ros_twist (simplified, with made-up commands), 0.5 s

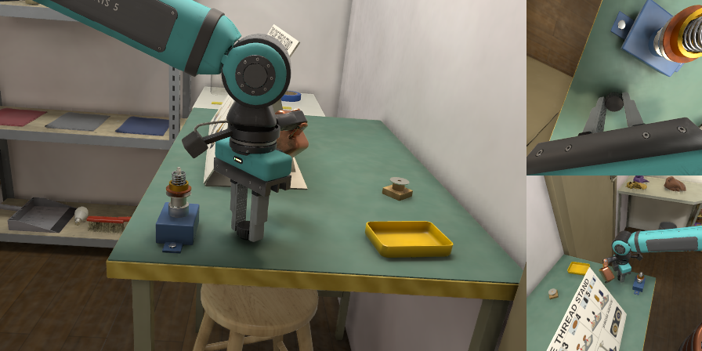R 800 0 20, 0 0 -100, -71 71 0, 29. Camera 832 -602 335, -2 93 -36, 100 5 7

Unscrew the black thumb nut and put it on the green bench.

twist: {linear: {x: -0.001, y: 0.000, z: -0.001}, angular: {x: 0.00, y: 0.01, z: 0.00}}
gripper: {position: 0.045}
